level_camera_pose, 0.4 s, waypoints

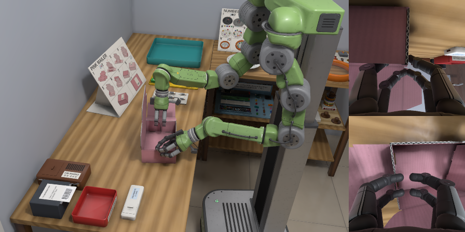R -38 1008 1389, -4 98 -20, -1 -20 -98, 10, tips 18 -13 131, 18 13 131, -18 13 131, -18 -13 131. L -29 996 1185, -84 54 2, -2 0 -100, 18, tips 18 7 145, 18 -27 145, -18 -4 146, -18 6 146. Base. Camera 1070, 2 57 82, 100 -3 0
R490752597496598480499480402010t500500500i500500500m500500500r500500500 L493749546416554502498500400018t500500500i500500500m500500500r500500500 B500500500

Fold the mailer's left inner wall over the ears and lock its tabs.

R491754597498598479499479402011t500499502r500492505 L492749546416555501498500400000t500475486i500528490m500535475r500465476 B500500499
